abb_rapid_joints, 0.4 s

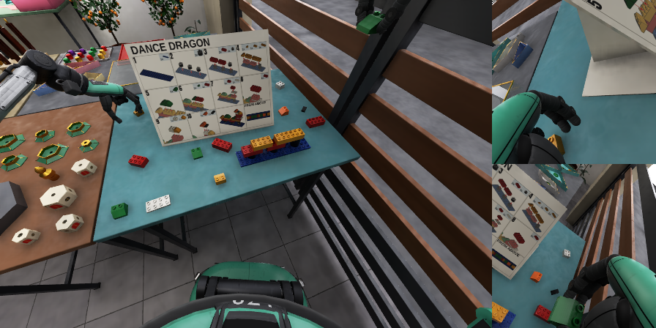R joints 112 55 -66 99 86 -88 25, 545 -201 1131, 0 0 -100, 94 34 0, 26, tips 15 25 124, 24 66 125, 6 66 125, -10 43 56, -22 42 51. L joints 74 56 -51 51 96 -67 -50, 632 461 842, 0 -1 -100, -82 57 0, 60, tips 15 -9 124, 24 -84 126, 7 -84 125, -10 -40 66, -21 -39 59. Torso joints 190. Base. Head 3 44. Camera 163 4 1224, 57 4 -82, 5 -100 -1
T_ROB_R: MoveAbsJ [112.0,54.7,-65.9,99.3,85.9,-88.0,25.4], vmax, fine, tool0;
T_ROB_R: g_MoveTo 25.8;
T_ROB_R: Set_thumb [15.2,25.3,124.3];
T_ROB_R: Set_index [23.5,65.9,125.4];
T_ROB_R: Set_middle [5.6,66.2,125.2];
T_ROB_R: Set_ring [-10.0,43.3,55.6];
T_ROB_R: Set_little [-21.9,41.6,50.7];
T_ROB_L: MoveAbsJ [73.5,55.7,-50.9,51.3,96.2,-67.0,-50.0], vmax, fine, tool0;
T_ROB_L: g_MoveTo 59.9;
T_ROB_L: Set_thumb [15.2,-9.2,124.4];
T_ROB_L: Set_index [24.2,-84.3,125.7];
T_ROB_L: Set_middle [6.6,-84.0,125.0];
T_ROB_L: Set_ring [-10.0,-40.2,66.2];
T_ROB_L: Set_little [-21.1,-39.3,59.4];
Set_torso [189.9];
Set_base [0.0,0.0,0.0];
Set_head [3.0,44.0];

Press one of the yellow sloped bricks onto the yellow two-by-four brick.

T_ROB_R: MoveAbsJ [112.1,54.9,-65.7,99.7,86.0,-88.1,25.5], vmax, fine, tool0;
T_ROB_R: g_MoveTo 10.7;
T_ROB_R: Set_thumb [17.7,53.4,115.2];
T_ROB_R: Set_index [21.7,51.2,121.2];
T_ROB_R: Set_middle [5.3,53.2,120.1];
T_ROB_R: Set_ring [-10.1,43.6,55.5];
T_ROB_R: Set_little [-21.1,40.8,51.4];
T_ROB_L: MoveAbsJ [73.3,56.2,-50.8,52.1,96.3,-67.0,-49.7], vmax, fine, tool0;
T_ROB_L: Set_thumb [14.4,-9.8,124.4];
T_ROB_L: Set_index [24.2,-84.4,125.7];
T_ROB_L: Set_middle [6.6,-83.4,124.9];
T_ROB_L: Set_little [-20.8,-39.3,59.5];
Set_base [56.1,16.0,0.0];
